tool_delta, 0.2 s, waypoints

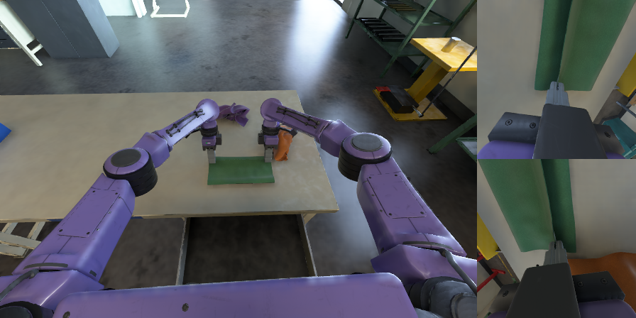R 124 629 452, 1 94 -34, -2 34 94, 2. L -112 628 446, 1 94 -35, 3 -35 -94, 2. Base. Head -3 54. Camera 1475, 0 81 58, 100 0 0

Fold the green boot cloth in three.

R500500500500500500499 L499500500500500500499 B500500500
